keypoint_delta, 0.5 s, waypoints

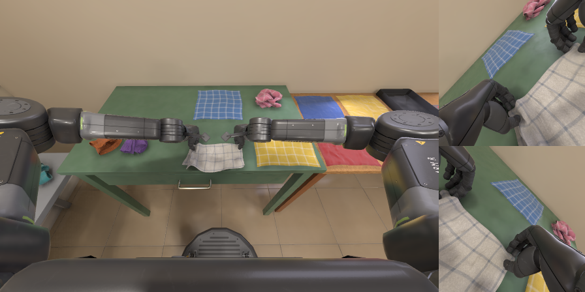R 86 536 416, 0 100 0, -21 0 98, 13, tips 15 31 125, 21 59 125, 4 58 125, -12 58 122, -28 61 109. L -110 537 413, 0 100 -1, -21 -1 -98, 18, tips 14 -28 124, 21 -61 125, 4 -60 125, -13 -59 122, -28 -61 109. Base. Head 0 52. Camera 1413, 0 80 60, 100 0 0

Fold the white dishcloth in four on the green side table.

R500503506497500512502500488t500504499i500490499m500489500r500489500l500490500 L500503506504499518497499483t501491500i500509500m500509500r500511500l500510500 B500500500
